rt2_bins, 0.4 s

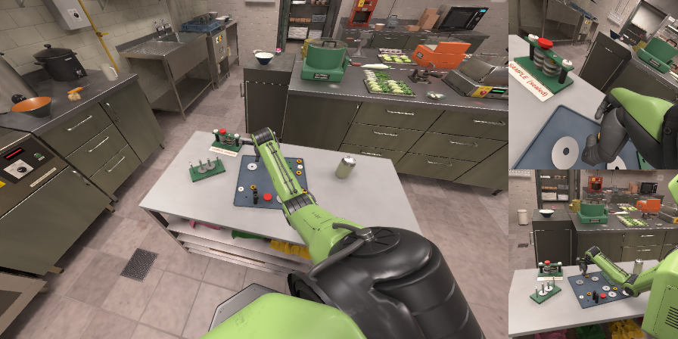R 643 -341 49, 5 7 -100, 79 -61 0, 20, tips 17 22 106, 17 70 107, 6 44 74, -10 40 66. Head -28 49. Camera 119 -38 633, 58 -31 -75, -48 -88 0

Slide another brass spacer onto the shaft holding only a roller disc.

0 120 101 110 129 128 109 203 128 127 129 128 131 129 128 128 128 128 128 129 128 128
